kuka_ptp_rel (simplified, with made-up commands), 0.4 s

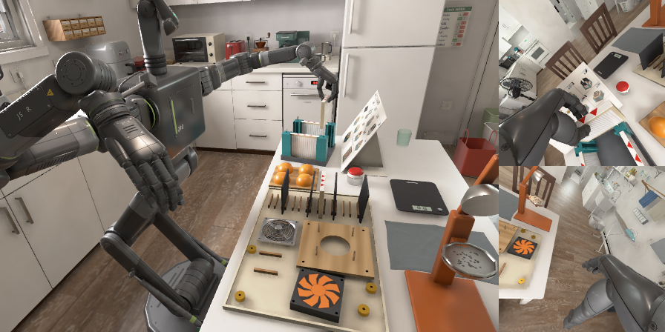R joints 90 108 -50 129 90 -92 41, 275 -455 1160, 0 0 -100, 94 -34 0, 96, tips 15 -12 123, 21 106 124, 4 106 125, -13 107 122, -28 104 102. L joints 100 83 -88 89 90 -64 1, 476 509 1056, -1 0 -100, -100 9 0, 11, tips 15 -33 124, 24 -58 125, 7 -58 125, -10 -43 56, -22 -42 51. Torso joints 307. Base. Camera 600 -840 1452, -31 83 -47, 95 32 -6

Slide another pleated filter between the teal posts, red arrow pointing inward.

R: PTP_REL {A1 -0.08, A2 0.05, A3 0.04, A4 -0.01, A5 0.02, A6 0.07, A7 -0.03}
L: PTP_REL {A1 -2.44, A2 -0.85, A3 -2.11, A4 -9.44, A5 5.43, A6 4.06, A7 -10.30}
L: GRIP(0.0)
